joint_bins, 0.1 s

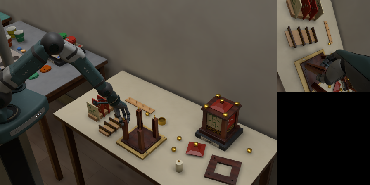R joints -53 49 104 1 -53, 406 426 146, 40 -27 -88, -9 94 -33, 23, tips 15 28 125, 23 67 125, 6 65 125. Torso joints 753. Base. Camera 1317 -664 1361, -48 65 -59, 83 55 -7

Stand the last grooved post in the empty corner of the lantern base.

128 126 130 125 133 50 128 128 128 128 128 128 128 128 128 128 128 128 128
